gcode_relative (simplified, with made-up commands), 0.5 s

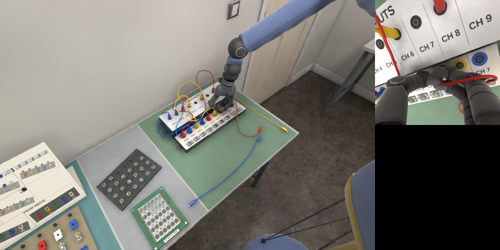R 512 -675 59, 15 6 -99, -91 -38 -17, 0, tips 0 -4 153, 15 -1 154, -15 1 157. Base. Camera 494 119 921, 15 -60 -79, -98 -20 -4

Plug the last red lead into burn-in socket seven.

G91 G1 X3.6 Y0.8 Z11.8 A0.0 B0.0 C0.0 S14.6
M100 (thumb) 0.0 -32.4 13.4
M100 (index) 0.0 24.7 8.7
M100 (middle) 0.0 32.4 9.8
